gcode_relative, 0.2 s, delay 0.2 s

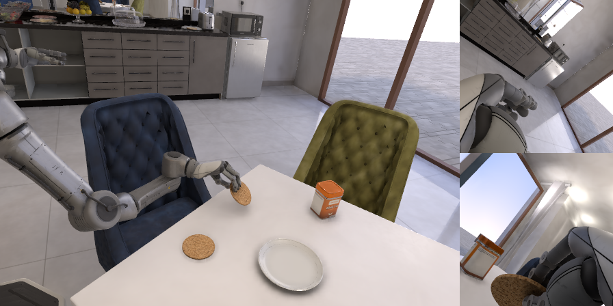R 558 -691 833, 9 -77 -63, 7 -63 77, 2, tips 17 42 133, 24 60 135, 6 60 134, -11 58 131. L 579 59 1143, 64 -75 -16, -74 -66 10, 104, tips 9 10 133, 25 -112 135, 6 -113 135, -11 -113 131. Camera -301 -941 1454, 83 27 -48, 36 -93 10

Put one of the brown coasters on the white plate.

T1 G91 G1 X-26.2 Y-35.8 Z2.8 A0.1 B0.0 C-2.3 S0.2
